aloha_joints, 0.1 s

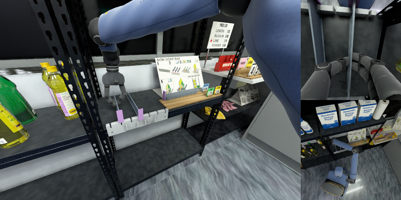R joints 132 -9 -103 88 -66 43 66, 588 343 55, -4 5 -100, -61 79 7, 0, tips 0 -11 176, 15 9 178, -15 9 178. Torso joints 265. Base. Head 14 29. Camera 143 22 348, 85 22 -48, 25 -97 0
[2.301, -0.165, -1.790, 1.534, -1.155, 0.757, 1.146, 0.00, 0.000, -0.011, 0.176, 0.015, 0.009, 0.178, -0.015, 0.009, 0.178, 0.265, 0.000, 0.000, 0.000, 0.249, 0.499]

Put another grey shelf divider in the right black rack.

[2.285, -0.166, -1.791, 1.544, -1.149, 0.736, 1.156, 0.00, 0.000, 0.011, 0.164, 0.015, -0.009, 0.170, -0.015, -0.009, 0.170, 0.265, 0.000, 0.000, 0.000, 0.249, 0.499]
